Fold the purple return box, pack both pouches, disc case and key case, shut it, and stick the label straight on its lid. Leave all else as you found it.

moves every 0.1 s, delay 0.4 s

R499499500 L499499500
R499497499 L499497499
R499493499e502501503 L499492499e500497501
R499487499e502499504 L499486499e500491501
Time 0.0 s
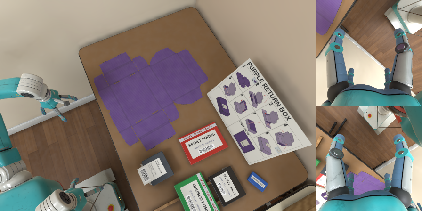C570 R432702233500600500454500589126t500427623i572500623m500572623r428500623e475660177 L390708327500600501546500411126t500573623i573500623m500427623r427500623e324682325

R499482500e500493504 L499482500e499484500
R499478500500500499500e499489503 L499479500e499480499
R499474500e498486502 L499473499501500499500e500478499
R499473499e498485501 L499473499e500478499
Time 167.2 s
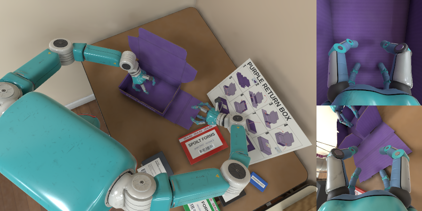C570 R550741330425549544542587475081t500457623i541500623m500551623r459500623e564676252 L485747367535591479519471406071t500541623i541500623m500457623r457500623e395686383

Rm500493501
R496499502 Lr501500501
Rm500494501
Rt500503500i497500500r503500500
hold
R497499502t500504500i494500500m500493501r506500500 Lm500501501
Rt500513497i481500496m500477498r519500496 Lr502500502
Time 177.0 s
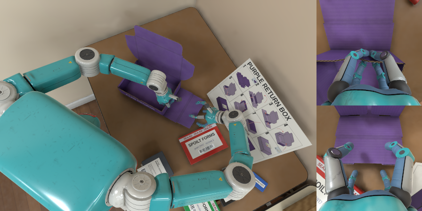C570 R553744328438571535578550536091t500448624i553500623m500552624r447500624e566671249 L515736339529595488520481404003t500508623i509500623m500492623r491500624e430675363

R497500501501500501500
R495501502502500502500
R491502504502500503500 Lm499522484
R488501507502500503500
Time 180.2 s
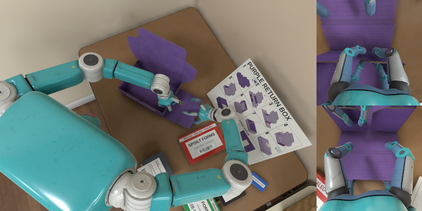C570 R545745333436567537576552538091t500448624i553500623m500552623r447500623e565674251 L516741339523597491521486403024t500519623i519500623m500482623r481500623e433676358

L486474512498500498500t500508500i509500500m500491500r491500500
L476480521496500497500t500516500i516500500m500483500r484500500e472500533
Rm500502500 L468489528495500496500m500485500
L464495531495500495500
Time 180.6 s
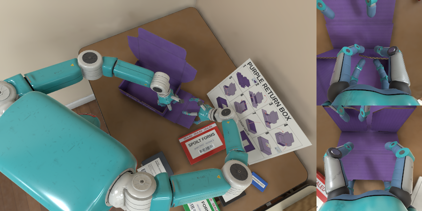C570 R545745333436567537576552538092t500448624i553500623m500552623r447500623e565674251 L516737339523597491521486403034t500524623i524500623m500477623r477500623e433673359

L462499532494500495500
L463501531494500495500
L468509525495500496500
L475518519497501497500
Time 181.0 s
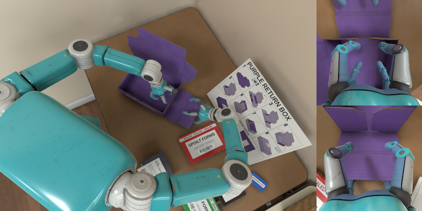C570 R545745333436567537576553538092t500448624i553500623m500553623r447500623e565674251 L509728346526596488521482404059t500537624i535500624m500465623r465500624e422672372

L483524512
L489526507
Rm500501501 L491527505
L492526505
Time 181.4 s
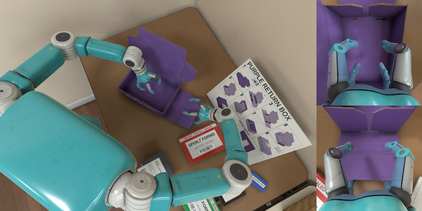C570 R545745333436567537576553538092t500448624i553500623m500553623r447500623e565674251 L491729361535592479519472406070t500542623i541500623m500459623r459500624e401677384

L494519503
L497512501
L498506500
hold
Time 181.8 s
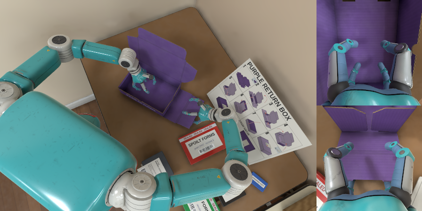C570 R545745333436567537576553538092t500448624i553500623m500553623r447500623e565674251 L485741365536591478518470406070t500542623i541500623m500459623r459500624e395683384

Lr499500500
hold
hold
Rm500502499 L499502500r498500500
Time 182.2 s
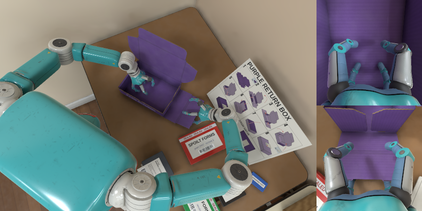C570 R545745333436567537576552538092t500448624i553500623m500553624r447500623e565674251 L484747366535591478518470406070t500542623i541500623m500459623r459500623e393686384

L499504500
L499507500r498500500
Rm500501500 L499509500m500499501
L499510500
L499511500499500500500r497500501
Lm500498502
Rm500499500 Lm500497502
Lr496500502
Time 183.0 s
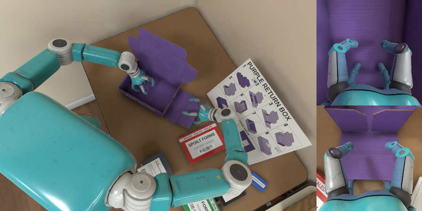C570 R545745333436567537576552538093t500448624i553500623m500554623r447500623e565674251 L484748366536591478518471406069t500542623i541500623m500459622r459500622e394686383

Lm500496502
R500498501m500499501 Lm500495502
R498494502499500499500 L499512499
R496489503499500498500 Lr495500502
R492481505498500497500 Lm500494503
R490475506498500497500m500498500
R488471507499500498500e503478501 Lm500493503r494500503
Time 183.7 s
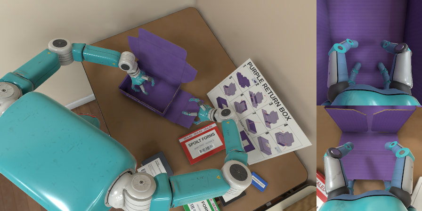C570 R545745332436567537576553538093t500448624i553500623m500554623r447500623e565674251 L484748366535591479519471406068t500542623i541500623m500460622r460500622e394686383

R488471508m500497500e502479501
R486473509 Lm500492502
R484475510 Lr493500502
R482477512m500497500 Lm500491502
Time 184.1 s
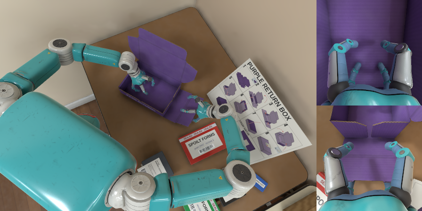C570 R542737334438570536578550536093t500448624i553500623m500554623r447500623e566668251 L484748366535591479519471406068t500542623i541500623m500460623r460500622e394686383

R480479513
R478483513m500497500 L499512499m500490502r492500502
R479488513
R480494513
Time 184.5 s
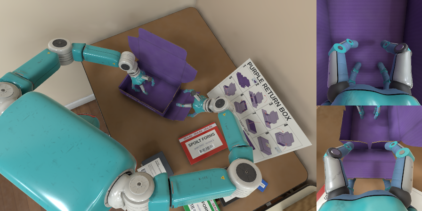C570 R536726338439571536579550536093t500448624i553500623m500554623r447500623e566661252 L484748366535591479519471406068t500542623i541500623m500460623r460500623e394686383

R480500512m500497500 Lm500489501r491500501
R482507511m500497500
R484512510 Lm500488501
R484512511e496504515 Lr490500501
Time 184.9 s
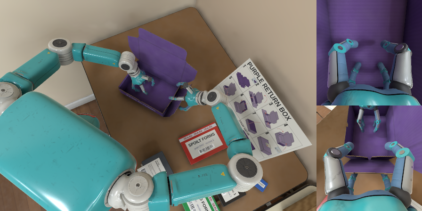C570 R526718343439571536579550536092t500448624i553500623m500553623r447500623e566657257 L484748366535591479519471406068t500542623i541500623m500460623r460500623e394686383

R483510511 Lm500487501
R483510510
R484514509m500499501
R487514507 Lm500486501r489500502
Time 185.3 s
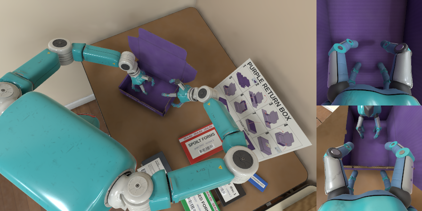C570 R518721348439571536579550536091t500448624i553500623m500552623r447500623e564659263 L484748366535591479519471406068t500542623i541500623m500460623r460500623e394686383

R491513505m500500501r502500502
R497509502m500501500 Lm500485501
Rm500503500r498500501 Lr488500502
Rm500504500r497500501
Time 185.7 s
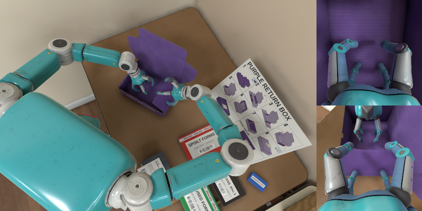C570 R513724351440571536579549536091t500448624i553500623m500552622r446500622e563660268 L484748366535591479518471406068t500542623i541500623m500460623r460500623e394686384

Rm500505500r496500501 Lm500484501
R501505500t500504500i496500500m500497500r504500501
R505500497t500513499i488500500m500488500r512500500 Lr487500502
R511493494501500502500t500512500i488500500 Lm500483501r487500501
R521480489502500504500t500509500i488500500m500489500r510500500 Lr486500501
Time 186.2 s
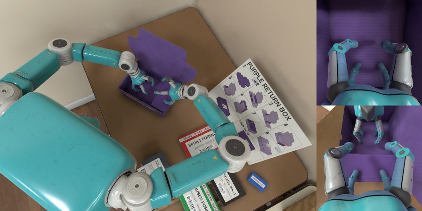C570 R510727353439571535579550536089t500447624i553500623m500549623r451500623e562662270 L484748366535591479518471406069t500542623i541500623m500460623r460500623e394686384

R530473484502500505500i495500500m500495500r505500500 Lm500482501
R537478480503500505500t500505500i495500500m500496500r504500500 Lr486500501
R542488477503500504500t500504499i495500499m500495499r505500499 Lm500482500r486500501
R543500476502500504500t500513497i481500495m500482495r518500495e504502473 Lm500481500
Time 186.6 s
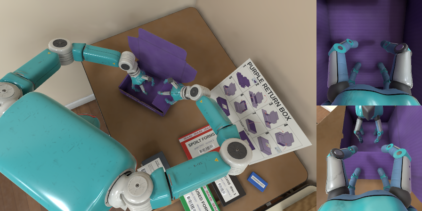C570 R513724351438570536578551537067t500459623i542500623m500539623r461500623e563661268 L484748366535591478518471406069t500542623i541500623m500460623r460500623e394686384

R542509478501500503500t500521493i470500489m500471489r529500489 Lr485500501
R536521481501500502500t500498501i503500501m500505501r495500501
R528530484
R518528490500500501500 Lm500481500
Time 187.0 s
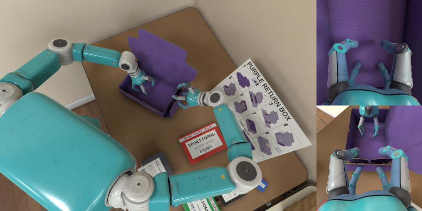C570 R530717342434564539575554539055t500465623i535500623m500533622r467500623e566660254 L484748366535591479518471406069t500542623i541500623m500460623r459500623e394686384

R510520496m500508502
R504510499 Lr485500501
hold
hold
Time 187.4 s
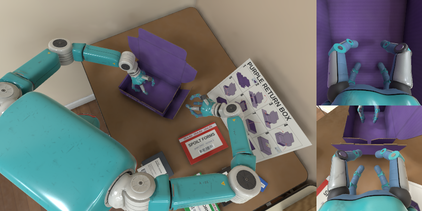C570 R544727333432562540573556539049t500467623i530500622m500530622r470500622e567665247 L484748366535591479518471406070t500542623i541500623m500459623r459500623e394686383

Lm500480500
hold
hold
R501500502 Lr484500501
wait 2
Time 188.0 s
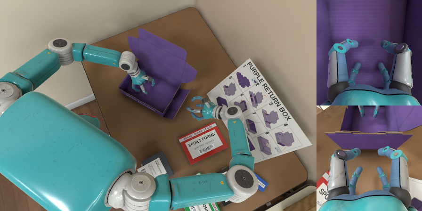C570 R545731332432562540573556539056t500465623i535500623m500535623r465500623e566668248 L484747366535591479518471406070t500542623i541500623m500459623r459500623e394686383

R501500501
Lm500479500
hold
R497501502
R491503505500500501500
R483506510501500502500
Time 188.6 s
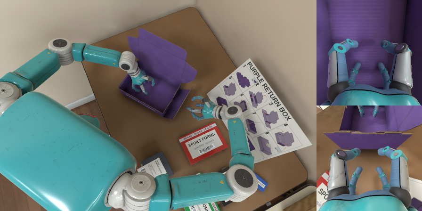C570 R546731333432562540573556539056t500465623i535500623m500535623r465500623e566669248 L484747366535591479518471406070t500542623i541500623m500459623r459500623e394686383

R475509516501500502500
R471508519501500502500 Lr483500501
R473502519502500503500e497506515
R477498519
R479497519500500500500 Lm500479500
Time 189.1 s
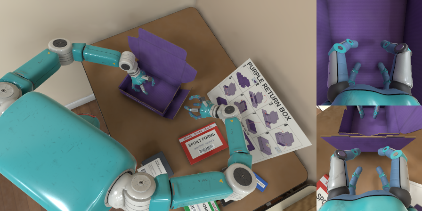C570 R543732334431561540573556539056t500465623i535500623m500535623r465500623e566670250 L484747366535591479518471406070t500542623i541500623m500459623r459500623e394686383

R482498518498500497500
R484499517497500494500i501500501 Lm500479500
R487501514495500491500
R492503510492500487500
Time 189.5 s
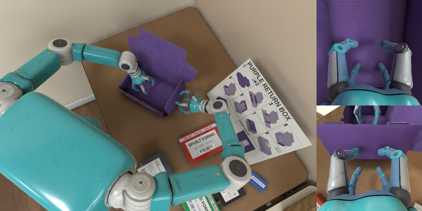C570 R530734343429557541570558541056t500465623i534500623m500535623r465500623e564673256 L484747366535591479518471406070t500542623i541500623m500459623r459500623e394686383

R496504507490500484500i502500501 Lm500479500
R498504506490500483500
R498505505490500484500
R498505505490500484500i502500501
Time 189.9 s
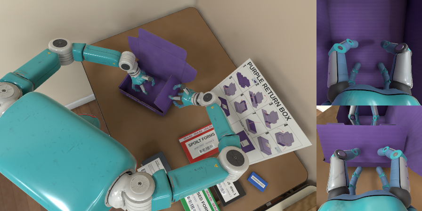C570 R523734350434565538575554538056t500465623i534500623m500535623r465500623e563670264 L484747366535591479518471406070t500542623i541500623m500458623r458500623e394686383

R498505505490500483500t500501500i501500500m500499500r501500500e485476530
R499505504490500483500e482476531
R499506504490500484500t500503499i496500499m500496499r503500499
R500508504490501484500t500508498i489500498m500489497r510500498
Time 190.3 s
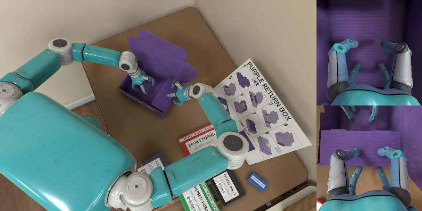C570 R522736352449581529585541533056t500465623i534500623m500535623r465500623e560659274 L484747366535591479518471406070t500542623i541500623m500458623r458500623e394686383

R500510503491501485500t500512496i482500495m500482494r517500495
R501513502493500489500t500510497m500486496r514500496
R500513501494500493500t500501500i495500499m500497500r502500500
R498511501496500495500i497500500r499500501 Lm500479499
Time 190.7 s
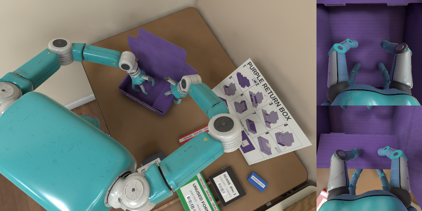C570 R521738354474595515594521528054t500466623i534500622m500533623r467500623e553649287 L484747366535591479518471406071t500542623i541500623m500458623r458500623e394686383

R498508501t500496502i503500502m500503502r496500502
Rt500496501m500503501r496500501 Lr483500500
R499503500499500500500t500496501i504500501m500504501r496500501
Ri503500501m500504501r496500501
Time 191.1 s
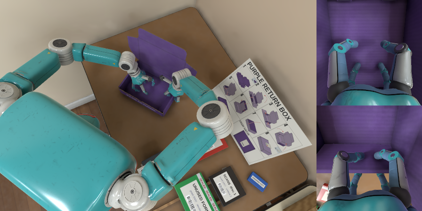C570 R522741355491599507596508526033t500476620i524500620m500523620r478500620e546647296 L484747366535591479518471406071t500542623i541500623m500458623r458500623e394686383

Rt500497501i503500501r496500501
Rm500502501 Lm500480500
Rm500502500r498500500
Ri501500500r498500500
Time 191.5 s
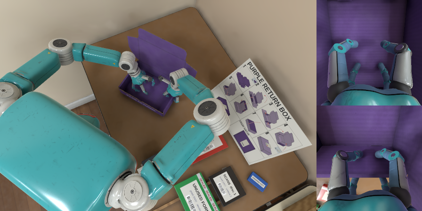C570 R522744355494600504597504526042t500472622i527500622m500527622r473500622e544648297 L484747366535591479518471406071t500542623i541500623m500458623r458500623e394686383

R501500500t500502499i497500499m500498499r503500499 Lm500481500
R502500500t500505498i493500498m500493498r507500498
Lr484500501
R503500499t500505499i492500498m500494499r505500499
R503500499t500505499i491500498m500495499r505500499
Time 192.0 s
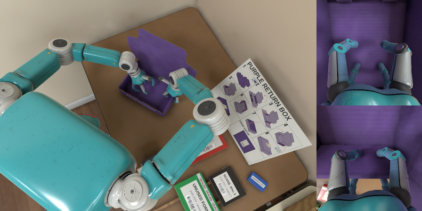C570 R522744355494600504597504526049t500468623i531500623m500531623r469500623e544648297 L484747366535591479518471406071t500542623i541500623m500457623r458500623e394686383

R503500499t500506500i490500498m500494499r506500499
R503500499t500507499i489500497m500493498r507500498 Lm500482500
R503500499t500507498i488500496m500492497r508500498
R503500499t500508497i487500496m500491497r509500497
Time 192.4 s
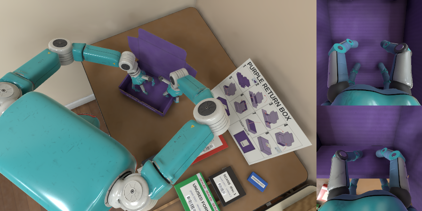C570 R522744355494600504597505526041t500471622i529500622m500526621r474500621e544648297 L484747366535591479518471406071t500542623i541500623m500457623r458500623e394686383

R503500498t500509497i485500495m500491497
R504500498t500509497i484500494m500491497r509500497
R504500498499500500500t500510497i483500493m500490496r510500496
Rt500511496i481500492m501489496r511500496
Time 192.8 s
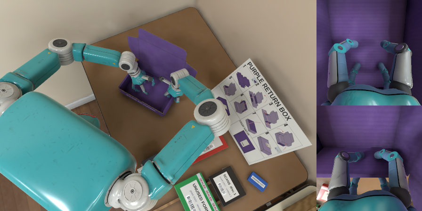C570 R523744354494600504597505526032t500475622i524500622m500521621r479500620e545648297 L484747366535591479518471406071t500542623i541500623m500457623r458500623e394686383

R504500498i480500491m501488495r511500495 Lm500483501r485500501
Rt500512495i479499490m501487494r513499494
Rt500513494i477499489m501486493r514499493
Rt500514493i476499488m501485492r515499492
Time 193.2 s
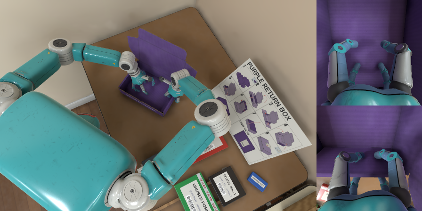C570 R523744354494600504596505526029t500477622i524500622m500519620r481500620e545648296 L484747366535591479518471406071t500542623i541500623m500457623r458500623e394686383

Rt500515493i475499487m501484492r516499491
Ri474499486m502483491r517499490
R504500498500500501500t500516492i473499485m502482490r518499489
R505500497501500503500t500517492i472499484m502481489r519499489
R505500497503500507500t500518491i471499483m502480489r520499488 Lm500484501
R505499497506500511500i470499482m502479488r521499487
R506498497508500514500t500519490m500477486r522500487
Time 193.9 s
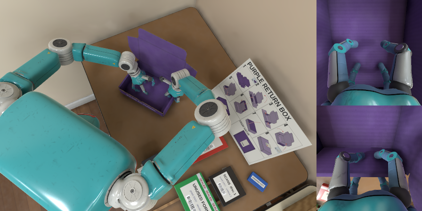C570 R523744354493600504596505526028t500477622i524500622m500519621r482500620e545648296 L484747366536591479518471406071t500542623i541500623m500458623r458500623e394686383

R505497497507500513500t500520489i471500482m500476485r522500486
R503497499504500507500 Lm500484500
R501497501498500496500m500480487r518500488 Lr486500501
R499497502493500488500t500512492i480500487m500485490r514500491
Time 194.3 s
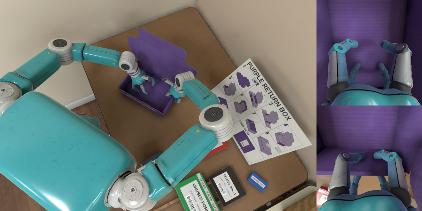C570 R524744354483598510595514527027t500478622i522500622m500518620r483500620e550651291 L484747366536591479518471406071t500542623i541500623m500458623r458500623e394686383

R498498503492500485500t500510494i482500489m500487492r511500493
R498499502493500486500t500506497i487500493m500492495r507500496e479486524
R499499502494500490500t500507497i487500493m500490494r509500495
R500500502496500494500t500505498i488500494m500491495r508500496
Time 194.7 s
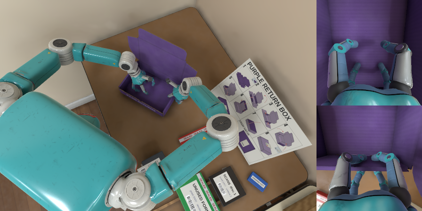C570 R524744353474595515594522527015t500483620i516500619m500512617r489500617e553653288 L484747366535591479518471406071t500542623i541500623m500458623r458500623e394686383

Rt500507496i485500492m500488493r511500494 Lm500485501
R500500501500500499500t500509495i482500490m500485490r514500491
Rt500511494i480500488m500483488r517500489
hold
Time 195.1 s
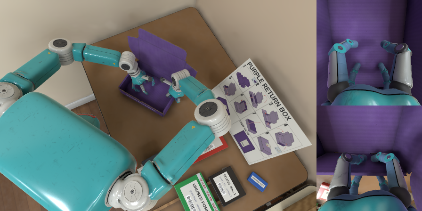C570 R524744353495600503596504526014t500484619i515500619m500512618r489500617e544648297 L484747366535591479518471406071t500542623i541500623m500458623r458500623e394686384

Rt500511493i479500487r516500489 L497510498t500493500i493500500m500501501r502500501
L496502496499499501500t500488500i488500500m500511501r511500501
L496489494t500488500i488500500m500512500r512500500
L500467492t500494500i494500500m500511500r506500500
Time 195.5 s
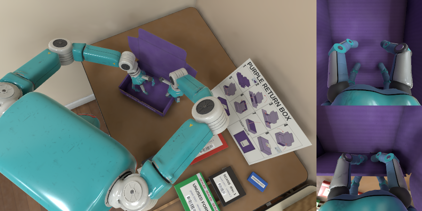C570 R524744353499600501597501526013t500485619i515500619m500512618r489500617e543647298 L484747366535591479518471406071t500542623i541500623m500458623r458500623e394686384

L503452489499499500500t500497500i497500500m500506499r506500499
L506452483500497502500t500495498i494500498m500506498r507500498
L509460475501493504500t500499500i499500500m500502500r503500500
L513475466502488506500r501500500
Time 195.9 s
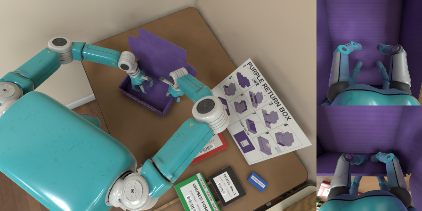C570 R524744354499600501597501526013t500485618i515500619m500512618r489500617e543647298 L483746365534592479519471406053t500531623i532500623m500465624r465500624e394685384

L515489459503485508500
L516495457503484508500t500501500
L517498458503485508500
L519502461502487507500
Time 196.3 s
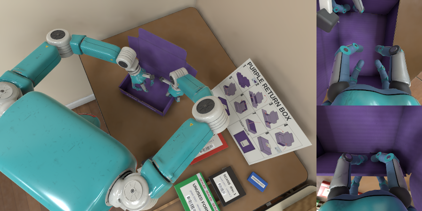C570 R524744354499600501597501526013t500485618i515500619m500512618r489500617e543647298 L486725357532593482528473408042t500527623i527500623m500472623r472500623e398675386

L521507466502489505500
L521512475501494503500
L519514484
L514511490
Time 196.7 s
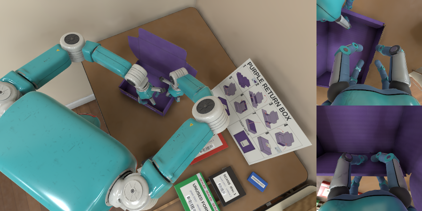C570 R524744354499600501597501526013t500485618i515500619m500512618r489500617e543647298 L493724341524597491548480415044t500529623i529500623m500472624r472500623e415671378

L508507494
L503503497
hold
hold
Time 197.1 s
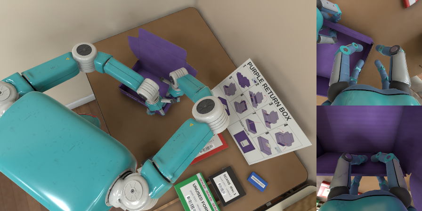C570 R524744354499600501597501526013t500485618i515500619m500512618r489500617e543647298 L502730329519598495558485420044t500529623i529500623m500472624r472500623e428672367

L500500501500500499500
L501501502500500498500
L501502501
L500503500
L500502499
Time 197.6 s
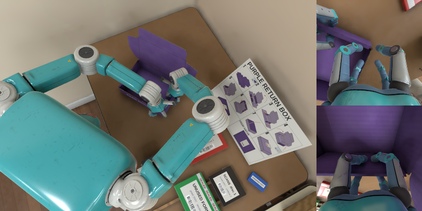C570 R524744354499600501597501526013t500485618i515500619m500512618r489500617e543647298 L504731328520598495558484420044t500529623i529500623m500472624r472500623e429673364

hold
hold
L499501499
L499504500
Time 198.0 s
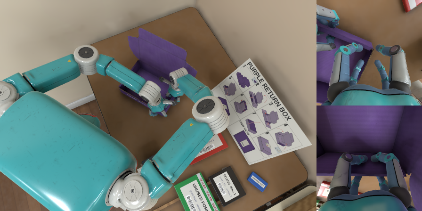C570 R524744354499600501597501526013t500485618i515500619m500512618r489500617e543647298 L504733328521598495557483420044t500529623i529500623m500472624r472500623e429674365

L499507500
L499509500
L498510499
L498511499
L498511499i501500503
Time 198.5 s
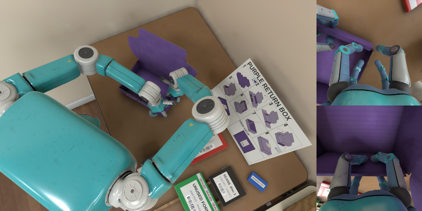C570 R524744354499600501597501526013t500485618i515500619m500512618r489500617e543647298 L505733328522597495557483420044t500529623i528500622m500472624r472500623e429674365

L498512499
Li502500504
L497512499499500503500i502500505
L497513499i503500505
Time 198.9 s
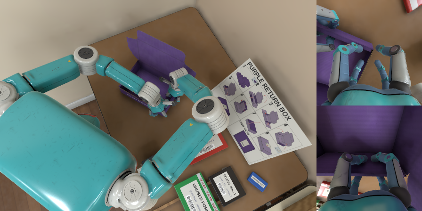C570 R524744354499600501597501526013t500485618i515500619m500512618r489500617e543647298 L505734329524597496557483420044t500529623i528500620m500472624r472500623e428675365

Li503500506
hold
hold
Li504500506
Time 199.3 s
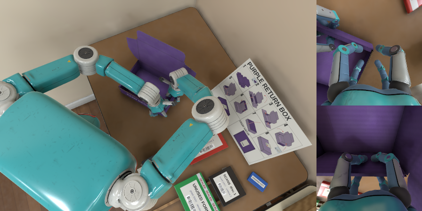C570 R524745354499600501597501526013t500485619i515500619m500511618r489500617e543647298 L505734329525597496557482420044t500529623i528500620m500472624r472500623e428675365

hold
Li505500506
hold
Li506500505
